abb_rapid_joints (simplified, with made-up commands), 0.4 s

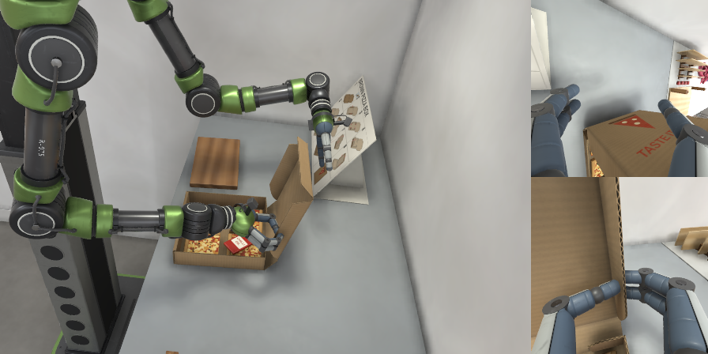R joints -19 -22 102 71 -15 24, 513 -108 961, 95 -14 -28, -12 -99 6, 0, tips 0 -7 127, 12 9 130, -12 9 130. L joints 10 19 83 75 -95 88, 626 132 1038, 23 -53 -81, -5 -84 54, 110, tips 0 64 145, 12 -63 147, -12 -63 147. Torso joints 746. Base. Camera 442 -905 1828, 1 77 -64, 99 7 9
T_ROB_R: MoveAbsJ [-19.0,-22.4,102.2,71.0,-14.8,23.9], v10, fine, tool0;
T_ROB_R: g_MoveTo 0.0;
T_ROB_R: Set_thumb [0.0,-6.9,126.7];
T_ROB_R: Set_index [11.5,8.6,129.7];
T_ROB_R: Set_middle [-11.5,8.5,130.5];
T_ROB_L: MoveAbsJ [10.3,19.3,82.9,74.6,-94.6,87.9], v10, fine, tool0;
T_ROB_L: g_MoveTo 109.7;
T_ROB_L: Set_thumb [0.0,64.0,145.5];
T_ROB_L: Set_index [11.5,-62.7,147.0];
T_ROB_L: Set_middle [-11.5,-62.7,147.0];
Set_torso [746.5];
Set_base [0.0,0.0,0.0];

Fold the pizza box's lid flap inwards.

T_ROB_R: MoveAbsJ [-19.1,-22.4,102.2,70.8,-14.7,24.0], v10, fine, tool0;
T_ROB_R: Set_thumb [0.0,-2.4,124.2];
T_ROB_R: Set_index [11.5,2.9,125.8];
T_ROB_R: Set_middle [-11.5,3.4,127.6];
T_ROB_L: MoveAbsJ [3.0,20.8,64.9,69.1,-94.2,90.0], v300, fine, tool0;
T_ROB_L: g_MoveTo 116.9;
T_ROB_L: Set_thumb [0.0,67.0,145.5];
T_ROB_L: Set_index [11.5,-65.8,147.0];
T_ROB_L: Set_middle [-11.5,-65.8,147.0];
Set_base [0.1,0.0,0.0];
